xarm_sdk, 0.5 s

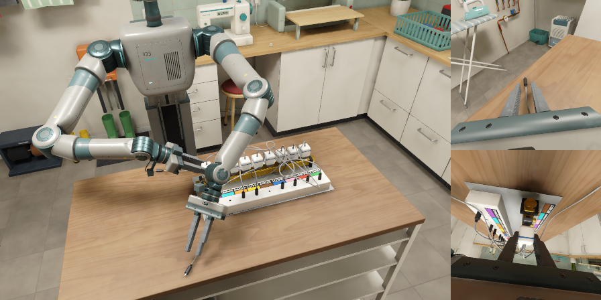R 544 69 111, 1 82 -58, -100 1 0, 39. L 857 -46 51, 59 -51 -62, -65 -76 0, 28. Base. Camera 1502 -71 949, -77 18 -62, 27 96 -5
right.set_servo_cartesian([544.3, 69.1, 111.0, -180.0, 54.8, -90.5])
right.set_gripper_position(259)
left.set_servo_cartesian([856.8, -45.5, 50.9, -179.8, -51.3, -40.7])
left.set_gripper_position(186)
base.move(0.0, 0.0, 0.0)

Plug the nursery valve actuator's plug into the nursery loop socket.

right.set_servo_cartesian([545.9, 68.3, 103.7, -179.9, 55.3, -90.4])
right.set_gripper_position(193)
left.set_servo_cartesian([856.7, -45.4, 50.9, -179.8, -51.3, -40.7])
